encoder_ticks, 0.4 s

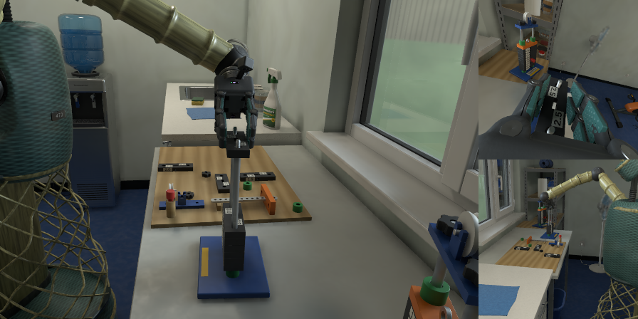R joints 131 21 34 88 77 90 122, 901 -345 307, 30 -84 -45, -94 -34 -1, 40. Torso joints 620. Base. Camera 1065 -972 494, -23 91 -35, 97 26 4
3544,2282,2438,3050,2921,3074,3436,40,620,0,0,2048

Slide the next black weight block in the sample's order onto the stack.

3506,2279,2429,3060,2903,3062,3482,28,620,0,0,2048
